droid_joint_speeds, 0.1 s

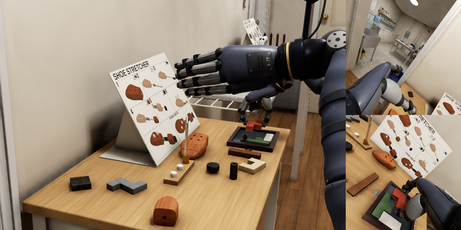R joints -37 31 66 119 59 -77 -11, 259 -595 78, 3 -6 -100, 95 -32 5, 43, tips 15 17 124, 24 75 125, 7 76 125, -10 42 56, -22 42 51. L joints 56 23 -42 136 20 -89 117, 497 -3 371, 42 -83 -36, -90 -43 -7, 96, tips 15 12 123, 21 -106 124, 4 -106 125, -13 -107 122, -28 -104 102. Torso joints 683. Base. Camera 600 750 518, -5 -95 -30, -100 5 2

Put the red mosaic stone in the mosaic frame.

[0.00, 0.04, 0.00, -0.24, 0.01, -0.03, 0.02, 0.70, 0.000, 0.000, 0.000, 0.000, 0.000, 0.000, 0.000, 0.000, 0.000, 0.000, 0.000, 0.000, 0.000, 0.000, 0.000, 0.00, 0.00, 0.00, 0.00, 0.00, 0.00, 0.00, 0.00, 0.000, 0.000, 0.000, 0.000, 0.000, 0.000, 0.000, 0.000, 0.000, 0.000, 0.000, 0.000, 0.000, 0.000, 0.000, 0.000, 0.000, 0.000, 0.00]
